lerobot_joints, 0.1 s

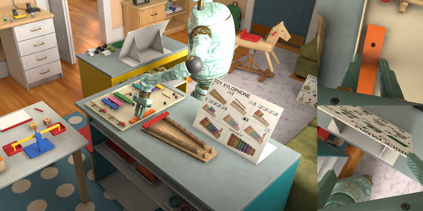R joints 58 126 -19 138 -86 86 -174, 326 -365 382, 41 -2 -91, -2 -100 1, 110. L joints 100 86 -119 104 -140 65 62, 433 568 30, 25 26 -93, 74 -68 1, 27. Torso joints 286. Base. Camera 196 2119 1127, 6 -83 -55, -100 -8 0
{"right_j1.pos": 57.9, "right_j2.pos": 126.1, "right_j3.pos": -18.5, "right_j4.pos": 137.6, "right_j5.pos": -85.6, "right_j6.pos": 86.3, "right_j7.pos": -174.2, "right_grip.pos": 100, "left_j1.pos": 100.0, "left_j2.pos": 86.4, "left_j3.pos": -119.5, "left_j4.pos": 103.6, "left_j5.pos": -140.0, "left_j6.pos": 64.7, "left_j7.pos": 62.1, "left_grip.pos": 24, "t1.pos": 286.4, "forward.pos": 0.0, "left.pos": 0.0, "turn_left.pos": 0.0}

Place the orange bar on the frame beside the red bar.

{"right_j1.pos": 57.3, "right_j2.pos": 126.0, "right_j3.pos": -17.5, "right_j4.pos": 137.4, "right_j5.pos": -85.5, "right_j6.pos": 86.5, "right_j7.pos": -173.8, "right_grip.pos": 100, "left_j1.pos": 99.2, "left_j2.pos": 85.9, "left_j3.pos": -120.0, "left_j4.pos": 102.2, "left_j5.pos": -138.1, "left_j6.pos": 62.4, "left_j7.pos": 62.4, "left_grip.pos": 0, "t1.pos": 285.7, "forward.pos": 0.0, "left.pos": -0.2, "turn_left.pos": 0.0}
